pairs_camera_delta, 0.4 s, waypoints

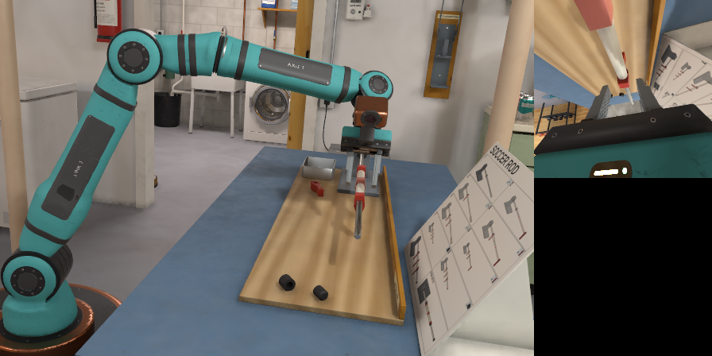R 213 5 1155, -16 94 -31, 98 12 -16, 46. Camera 1264, 6 -96 -29

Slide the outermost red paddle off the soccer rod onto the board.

position x=-9 y=+50 z=-18
